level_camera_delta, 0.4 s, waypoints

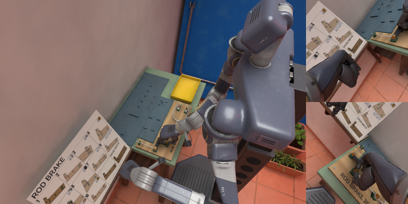R 68 978 544, -3 100 0, -100 -3 10, 3, tips 18 33 106, 18 58 108, 6 45 70, -10 42 62, -21 40 56. L -89 940 361, 0 100 0, 66 -1 -75, 0, tips 21 -44 80, 18 -47 124, 6 -44 74, -10 -40 66, -22 -39 60. Base. Camera 1005, 0 76 65, 100 0 0

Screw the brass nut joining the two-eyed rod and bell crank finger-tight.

R500500500500500500499t490501500i509498500m500500499r500500500l500500500 L500500500t500500500i500499500m500500500r500500500l500500500 B500500500
